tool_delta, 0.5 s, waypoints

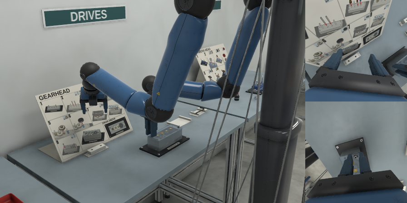R -12 597 1279, 0 100 0, -69 0 73, 21. L -252 483 1276, -6 87 50, 99 0 13, 80. Base. Camera 677, 0 33 94, 100 1 0

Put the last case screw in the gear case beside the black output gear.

R474517474500500482505 L500501500500500500501 B500500500
